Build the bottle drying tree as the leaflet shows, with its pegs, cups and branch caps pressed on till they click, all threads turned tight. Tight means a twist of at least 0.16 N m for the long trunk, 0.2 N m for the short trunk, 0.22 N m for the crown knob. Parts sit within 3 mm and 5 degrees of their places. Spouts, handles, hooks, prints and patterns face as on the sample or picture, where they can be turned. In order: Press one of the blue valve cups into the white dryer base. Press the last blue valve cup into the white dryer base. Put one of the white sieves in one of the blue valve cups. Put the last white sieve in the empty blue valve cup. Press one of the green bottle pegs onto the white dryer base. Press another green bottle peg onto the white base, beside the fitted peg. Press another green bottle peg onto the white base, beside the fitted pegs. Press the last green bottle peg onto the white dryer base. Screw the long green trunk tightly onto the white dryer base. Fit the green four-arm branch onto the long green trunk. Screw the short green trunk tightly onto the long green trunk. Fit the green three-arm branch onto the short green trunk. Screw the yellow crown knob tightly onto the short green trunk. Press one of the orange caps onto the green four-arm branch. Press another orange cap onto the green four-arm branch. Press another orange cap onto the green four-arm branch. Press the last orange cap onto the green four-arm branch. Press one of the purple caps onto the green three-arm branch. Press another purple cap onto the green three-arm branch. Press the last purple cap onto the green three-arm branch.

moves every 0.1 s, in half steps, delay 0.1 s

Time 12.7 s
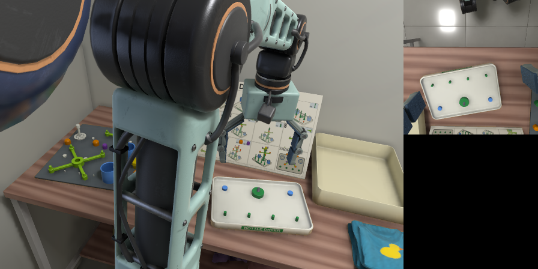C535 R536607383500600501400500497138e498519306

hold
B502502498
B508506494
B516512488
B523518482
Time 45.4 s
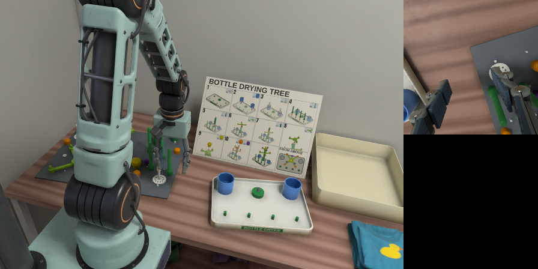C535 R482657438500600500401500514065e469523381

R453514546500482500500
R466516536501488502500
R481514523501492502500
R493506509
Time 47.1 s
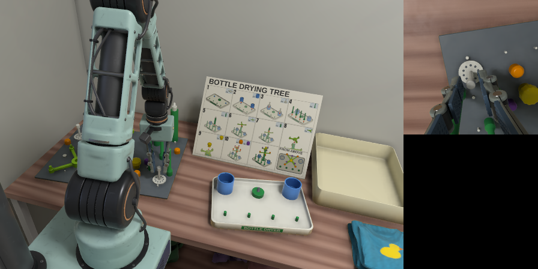C535 R474668446500600501400500503026e469528393

hold
hold
hold
hold
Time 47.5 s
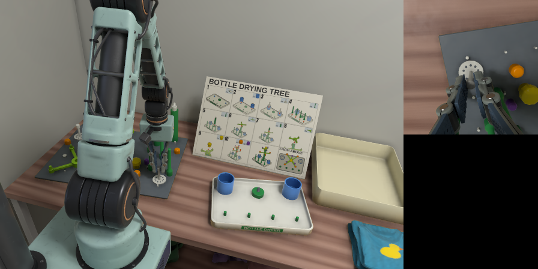C535 R474668446500600501400500503013e469528393

hold
R500492500
R500476500
R510464497500502500500
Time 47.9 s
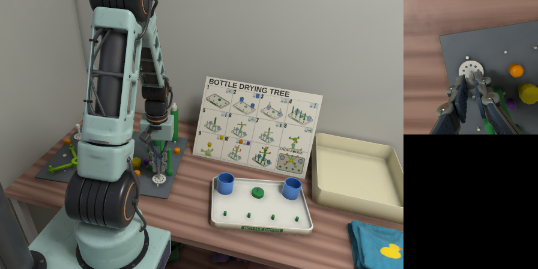C535 R474666446500600501400500503012e468527391

R525462487498504501500
R547464474498510501500
R571468463497514499500
R587470458497518499500
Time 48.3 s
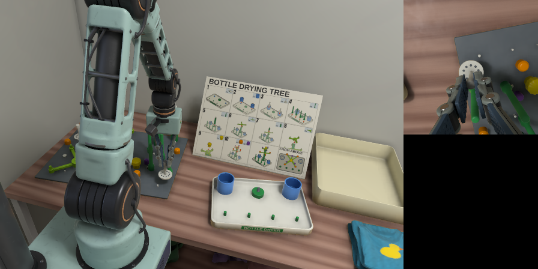C535 R484657440500600500400500510012e470524382

R595472460500518500500
R597472464500518500500
R598470465499520498500
R602474472499520498500
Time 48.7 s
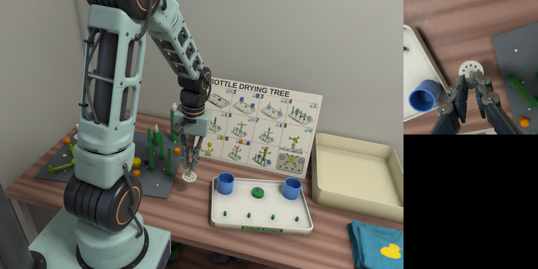C535 R505651432499600500403499524012e474522376

R605482477499520498500
R607492481499522498500
R608496487499522498500
R609496491499520498500
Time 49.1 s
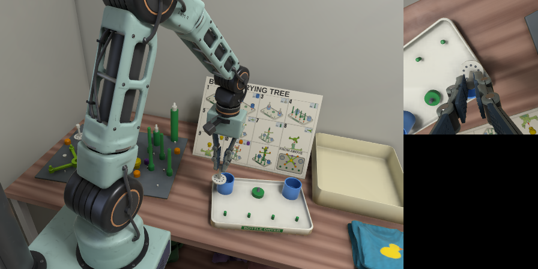C535 R529648428499600500408499540012e481524379

R609496496499520498500
R610498502501520497500
R610498509501520497500
R610496514501520497500
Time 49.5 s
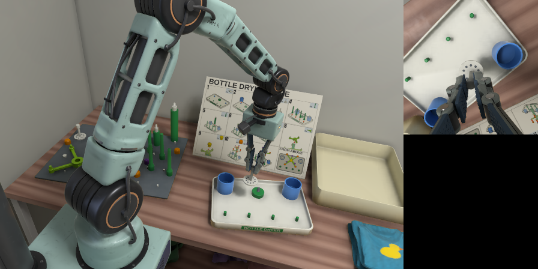C535 R553647428499600500415500553012e493531386

R608496517499520498500
R600500520499520498500
R588502522501516497500
R571504521501512497500
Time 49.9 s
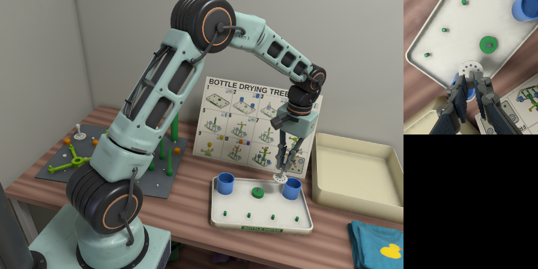C535 R575647432499600499424500565012e506541393

R552508518502510499500
R532510511502506499500
R512504505
hold
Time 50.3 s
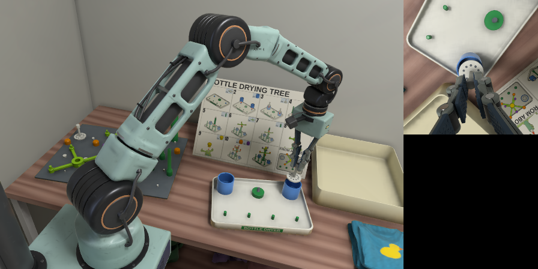C535 R583648435499600500427500569012e512547396

hold
hold
R501514497
R501526495
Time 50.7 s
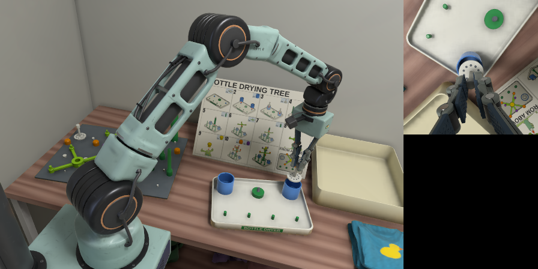C535 R583649435500600500427500569012e512547396

R501528495
R501524497
R500530500
R498538501
